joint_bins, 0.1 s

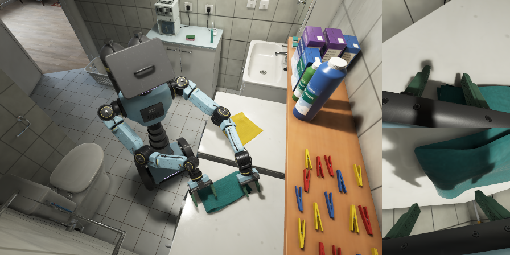R joints 55 -13 -44 59 -8 -72 49, 660 51 910, 78 -3 -62, 3 100 0, 105. L joints 72 27 -65 46 54 -47 -173, 749 303 894, 71 -3 -71, -18 -97 -14, 60. Torso joints 235. Camera 901 -129 1975, -53 26 -81, 47 88 -3

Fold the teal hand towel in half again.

128 128 128 128 128 128 128 244 128 128 129 130 128 125 132 231 128
